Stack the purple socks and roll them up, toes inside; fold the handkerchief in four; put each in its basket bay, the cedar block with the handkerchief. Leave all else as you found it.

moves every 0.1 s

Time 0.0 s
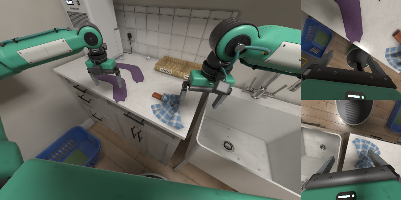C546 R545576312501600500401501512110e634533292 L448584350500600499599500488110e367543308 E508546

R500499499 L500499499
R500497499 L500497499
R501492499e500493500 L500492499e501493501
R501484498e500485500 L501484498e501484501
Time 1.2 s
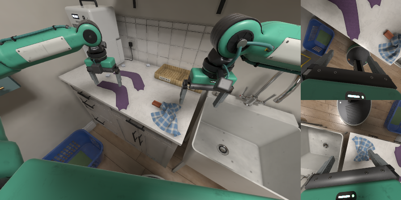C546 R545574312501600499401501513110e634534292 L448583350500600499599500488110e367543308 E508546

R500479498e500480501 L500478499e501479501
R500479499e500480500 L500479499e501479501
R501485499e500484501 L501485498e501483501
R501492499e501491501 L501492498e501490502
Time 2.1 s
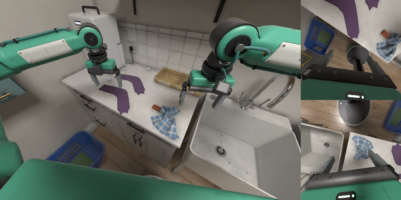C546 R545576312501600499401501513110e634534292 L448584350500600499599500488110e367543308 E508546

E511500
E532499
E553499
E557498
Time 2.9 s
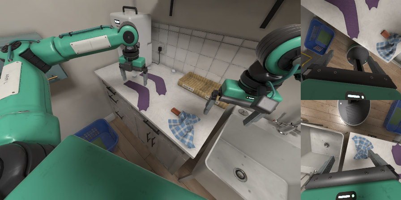C546 R564576298501600499407501537110e645534257 L480585359499600499593500464110e391543339 E522546

hold
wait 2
B500501499
B504507495
B510517487
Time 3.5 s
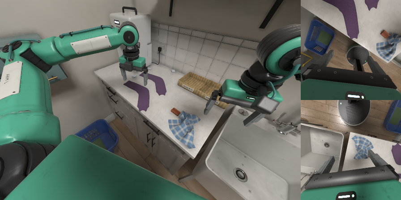C546 R564576299500600500407501537110e645534258 L480584360499600500593501464110e390543339 E522546

B518529477
B524540469
B528547464
B530550462
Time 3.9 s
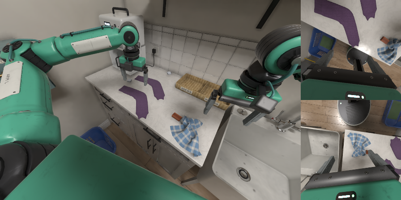C546 R564576299501600499407501537110e647534257 L480585360499600499593500464110e391543335 E522546

B531549462
B529546464
B524540468
B518530476
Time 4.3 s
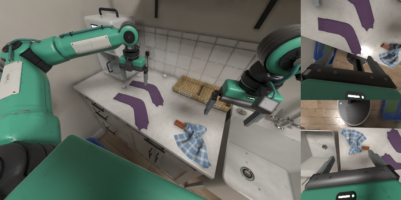C546 R564576298501600499407501537110e646534256 L480585359500600499593500464110e391543338 E522546

B512519485
hold
hold
hold
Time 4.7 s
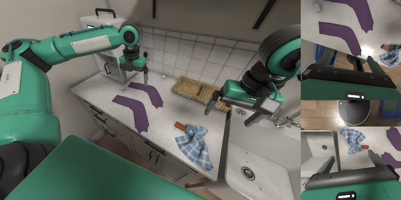C546 R564576298501600499407501537110e645534256 L480584359499600499593500463110e391543339 E522546

hold
hold
hold
hold
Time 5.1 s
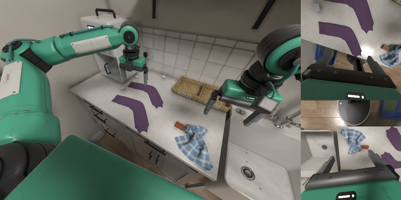C546 R564576298501600499407501537110e645534257 L480585360499600499593500464110e391543338 E522546

hold
R500500498500501500497 L500499498500500500497
R496503504500504500500 L499502503500498500500
R491508512500508500488 L496507510500495500489
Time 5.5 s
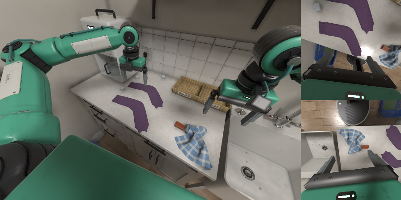C546 R562577300501600499409501541097e644534259 L479585361499600499594500465097e391543339 E522546

R483516523500515500500 L493514519500490500500
R477522531500522500488 L490519526500486500488
R473525536501526500500 L489521530501485500500
R472526538501527500488e473504535 L488522531501484500488
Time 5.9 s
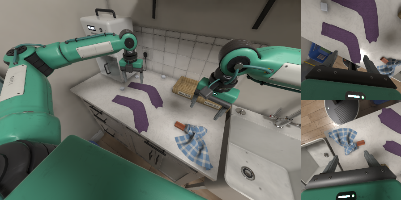C546 R552587314501600499427501568073e636535271 L475594373499600499599501485074e390547338 E522546

R472527537501527500500e471505534 L489522530501484500500
R472527537501527500488e470508533 L489522530501484500488
R472526537501527501500e470510531 L490522530500484500500
R473526538501527501489 L490522531500484500488
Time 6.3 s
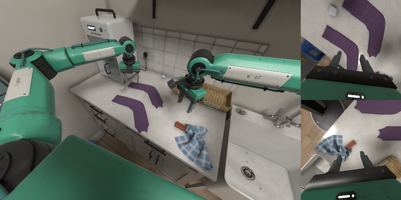C546 R542598329501600499456501590059e623538285 L471603385499600499600501507060e390551339 E522546

R473527538501528500500 L490522531501484500500
R473527537501527500492 L489522530501484500492
R472526537501527500500 L489521530501484500500
R472526537501527501500 L490521530501484500500e513506508
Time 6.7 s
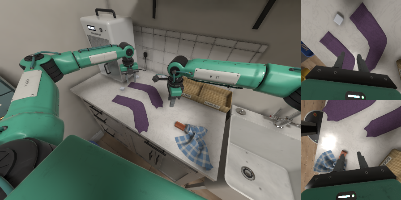C546 R528612347501600499501501600040e607544297 L465615400500600499594501534040e393555341 E522546

R473526538501527501500 L490522530501484500500e515506509
R473526538501527500500 L490521530501484500500
R473526538501528500500 L490521530501484500500
R472526537501528501500 L489522530501484500500
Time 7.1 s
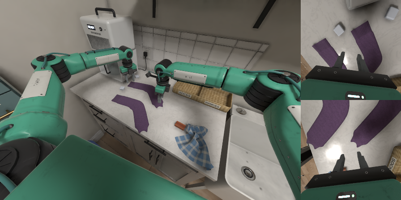C546 R516623364501600499541501591040e589551305 L461624414500600499583501556040e399557344 E522546

R474525536501526501500 L490521529501485500500
R476523533501524500500 L491519527501486500500
R482518525501518500500 L493514520501489500500
R489510515501512500500 L496508511500493500500
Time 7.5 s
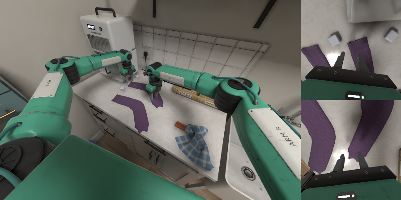C546 R506632377500600499567501574040e569560309 L457632425500600499571500571040e406562347 E522546

R496503506 L499502504
R499500500501502500500
hold
hold
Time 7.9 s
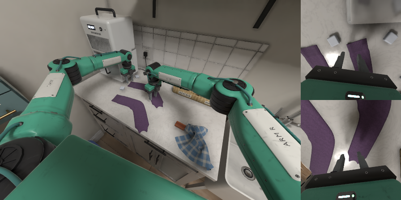C546 R505633379500600500570500572040e566561309 L457633426500600499570500572040e407563348 E522546

hold
hold
R501498498 L500497498
L501497497
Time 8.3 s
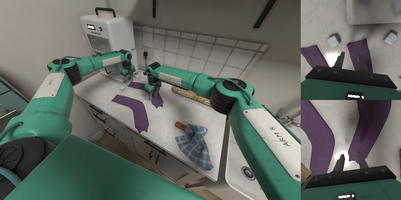C546 R505633378500600500570500572040e566561309 L456632426500600500570500572040e407562348 E522546

hold
R501499498 L501498498
R501499498
hold
R501501498 L500501499
R502506499 L500506499
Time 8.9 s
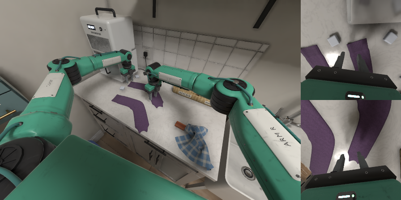C546 R505633378500600500570500572040e566561309 L456633426500600500570500572040e407563348 E522546

R502514500 L501514499e508506503
R503522501 L501522499e510508504
R503524501 L500524499
R502522500 L500522499
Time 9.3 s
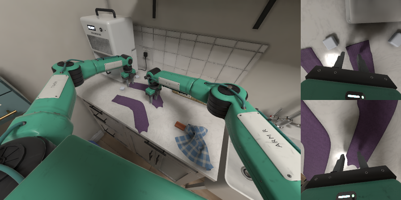C546 R506642379500600500570500572040e565567309 L456642426500600499570501572040e409566348 E522546

R501516499 L500515499
R501509498 L500508498
R501504498 L501503498
hold
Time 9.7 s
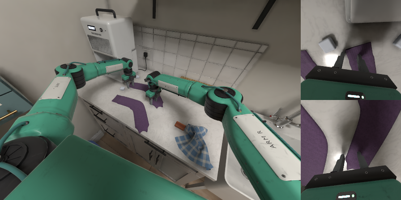C546 R506647380501600500570499572040e564569309 L456646427500600500570500572040e410569349 E522546

hold
hold
R501504499499500501490 L501503499500500501487
R502504500499500501490 L502503500500500501474
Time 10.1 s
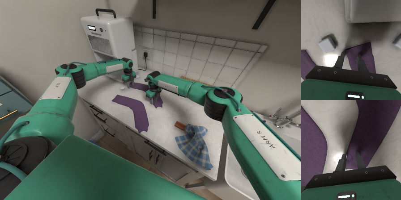C546 R507647381501600500570499572030e563570310 L457646427500600501570499572028e410569350 E522546

R502503500499500501490 L502503500
R503503500500500500490 L501503500499500501492
R502503499500500500490 L501502500499500501493
R502502500499500501490 L501502500
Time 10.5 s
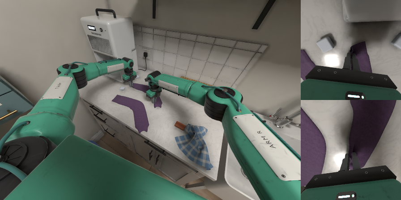C546 R507647381501600501570499572010e563569310 L458646428500600500570500572004e411569350 E522546

R501500499499500501495 L501500499500500500495
R501498499500500500495 L500498499
L500497499
hold
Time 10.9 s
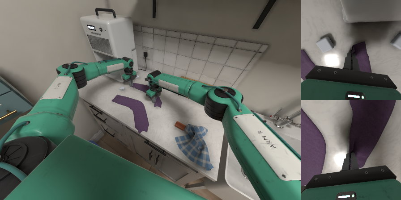C546 R507646381501600500570500572004e564569309 L458646428500600500570500572003e411568349 E522546

L500498498
hold
hold
R501494498 L500493498
R501487498 L501486498
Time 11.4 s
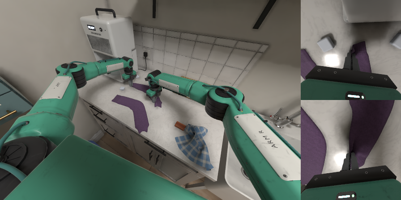C546 R507645380500600500570500572004e564569309 L457644427500600500570500572003e411568349 E522546

R501475499 L501475499
R501466499 L502466499
R502460499 L502459500e504484503
R503457500 L503457500e506482504
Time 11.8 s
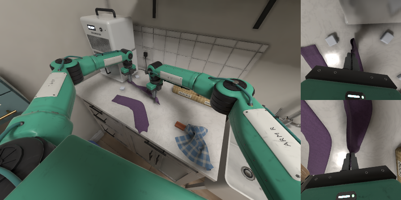C546 R508632381501600500570499572004e566561309 L458632428500600500570500572003e409562349 E522546

R504457501 L504457501e507484503
R504462501 L504462501e509487504
R503473501 L503472501e509490503
R502482501 L502482500
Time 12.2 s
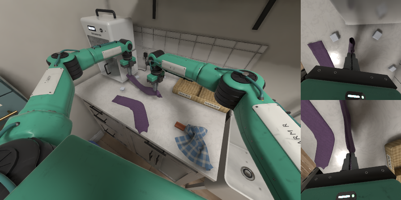C546 R509617382500600500570499572004e567553309 L459617429500600500570500572003e410556349 E522546

R501491499 L501491500
L501496499
hold
hold
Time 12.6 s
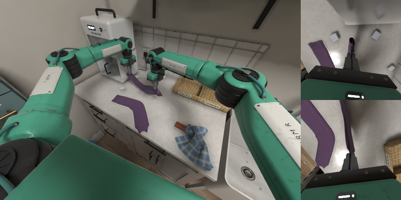C546 R509615382501600500570500572004e567552309 L460614429500600500570500572003e411555349 E522546

hold
R501499498
R502499498
hold
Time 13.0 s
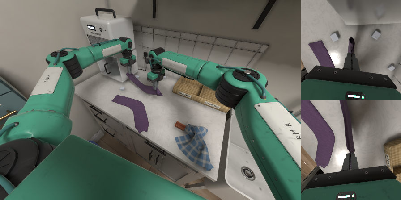C546 R509615382501600500570500572004e567552309 L459615429500600500570500572003e411555349 E522546

hold
hold
hold
hold
R499498492 L500498493
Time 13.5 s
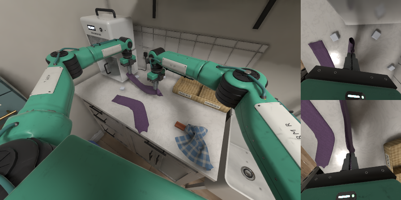C546 R509615382501600500570500572004e567552309 L459615429500600500570500572003e411555349 E522546

R498498484500501500500 L499497486500501500500
R496498472500502500500 L498496476500503500500
R493498461500503500500 L498497467500503500500
R492499456500503500500 L498499462500503500500
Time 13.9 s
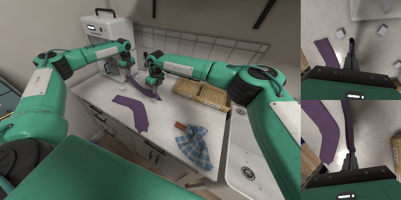C546 R507614369501600500572499569004e575549308 L458614418500600501572500569003e402555345 E522546

R491502456500503500500 L497502461500503500500e475500487
R489509459500503499500e510497498 L494509463500503499500e476502485
R487515463501503498500e501498500 L490515467501503498500e474506483
R482521469503502496500 L484521472503502496500e470509480
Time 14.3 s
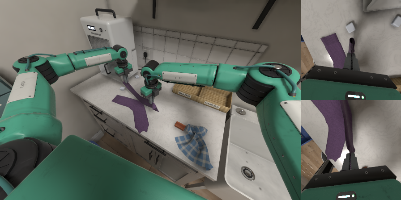C546 R502620353503600502575496566004e580547307 L455619403502600503575497566003e389556338 E522546

R477524473505500495500 L479524475505500494500
R475525475505500494500 L475525475505500494500
R475525475505500494500 L475524476505500494500
R476527476505500495500 L477527477505500494500
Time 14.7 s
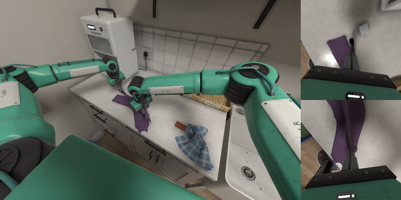C546 R491631342512599510574484566004e571548308 L445630393511599510574485566003e374560326 E522546

R479527479505500495500 L479527479505500495500
R483526483504500496500 L483525483504500496500
R487523486503500497500e479517502 L487522487503500497500
R492516491502500498500e490519501 L492516491502501498500
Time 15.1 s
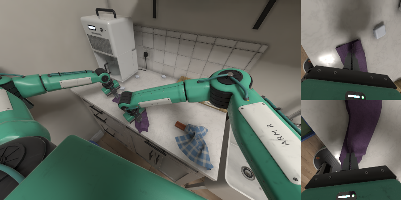C546 R484642336517597516573477564004e560553310 L438642387517597515573477565003e366563316 E522546

R496510494501500499524e495518501 L496510494501501499525e496501495
R498504496e498510500 L497504496
R498500496e496504500 L497499496e499499498
Le500498500
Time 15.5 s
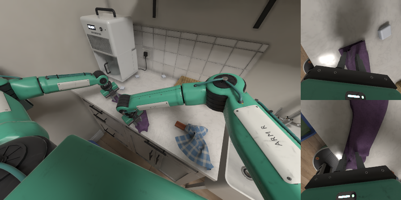C546 R482644334518597516573476564028e559558310 L436643385517597516573476564028e364564313 E522546

L500498498
hold
hold
hold
hold
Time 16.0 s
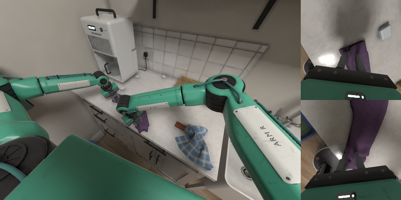C546 R483644334518597516573476564028e558558310 L436644385517597516573477564028e364563313 E522546

R499492497 L499492498
R499485496 L499485496
R503475494500498500500 L501478492501503500500
R510467491499496500500 L504473488501507502505
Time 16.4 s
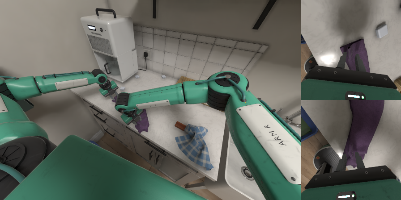C546 R483638333518597516572476565028e560554309 L436639384518597516574476563028e362562311 E522546

R522465487498493500500 L511475482502513504500
R534467485497489500503 L519482478502519505504
R541470484496487500500 L523487476503523506500
R544474484495487500500 L525490474503525506505
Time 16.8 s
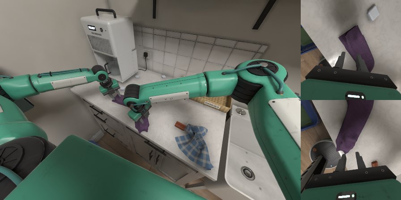C546 R495624328515598515561479576031e576544308 L443630376515598515589480540037e362562311 E522546

R546479482495486500500 L526492472502527507500
R548484481496485500500 L526494471502528507505e509497514
R550491481496484500500 L527496470502528506500e511496516
R551496481495484501504 L528497470501528506505
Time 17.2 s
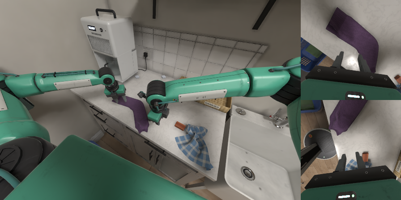C546 R516617321512599512543484589031e599540301 L454628364511598513599489499047e365561316 E522546

R552498480495484501500 L529498469501529507500
R552499480496484501500 L529499469501530507504
R551500481496484501500 L528500469501529506500
R551500481496484501500e547502462 L528500470501529506500
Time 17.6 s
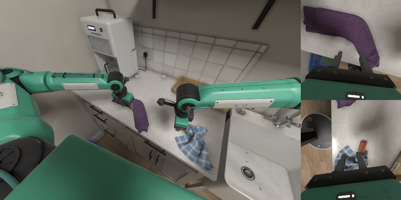C546 R538617313507599507520491598035e622542287 L466628351507599511590499456056e372561325 E522546

R551501481497484501500e545502458 L528500470500529505500
R551502481497484501500e544505454 L528501469499530505500
R551504480497484501500e541508451 L529503469499530506500e534497527
R551504481497484501500e537510449 L529504470500529506500e538497529
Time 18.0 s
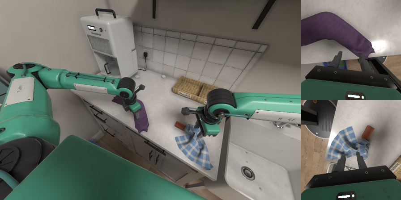C546 R560618305504600504495496600035e642543267 L478629338503600508561505421056e385560336 E522546

R549503482497484502500e532509448 L528504471499528505500e539499525
R545502482497485502500e527507449 L525504472499526504500e538501522
R533501487498489501500 L518503479499519503500
R521500491499493500500 L511502486499512502500
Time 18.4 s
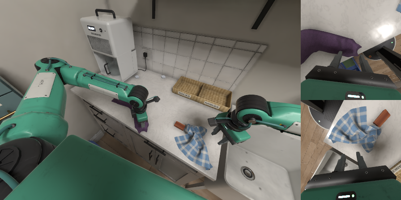C546 R578619298500600501475499597035e653547246 L488631327499600507527507404056e400560346 E522546

R509499496 L504501494499506501500
R502499499 L500500498
hold
hold
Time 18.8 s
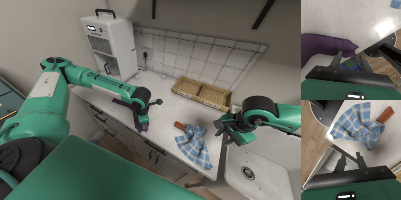C546 R581619297500600500472500596035e654547243 L489631326498600506522506403056e403560347 E522546

hold
hold
R499499500
R498499500
hold
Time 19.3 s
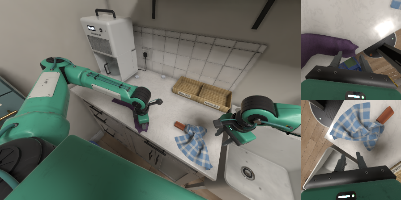C546 R581619298500600500472500596035e654547243 L489631326498600506522506403056e402560347 E522546

R499500499
L499500499
hold
L498505499501500500500
L497514499
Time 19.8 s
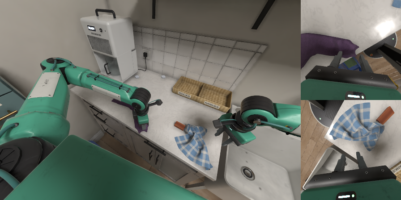C546 R581620298500600500472500596035e654547243 L489633326498600507522507403056e402561347 E522546

L495523500502500500500
L494529500503500500500
L496527499
L498520499
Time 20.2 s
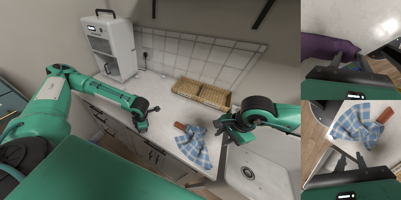C546 R581620298500600500472500596035e654547243 L487645326498600509522509403056e402567346 E522546

L499511500501500500494e503503501
L499503502502500501500
L499502504504500501483
L498502507506500501500
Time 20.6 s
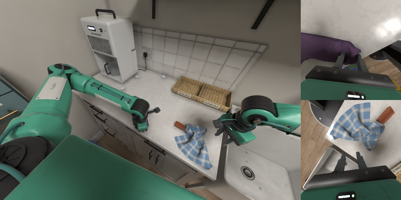C546 R581619298500600500472500596035e654547244 L487646327497599512522512403039e403567348 E522546

L498502508507500501490
L498502509508500502490
L498503508508500502490
L498503508507500501490
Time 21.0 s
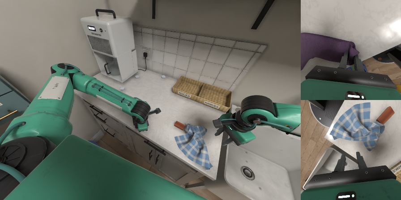C546 R581619298500600500472500596035e654547244 L487645329495598521521521405021e405568349 E522546

L498503505505500500490
L498504505503500500490
L498504505502500501490
L498503503501500500494
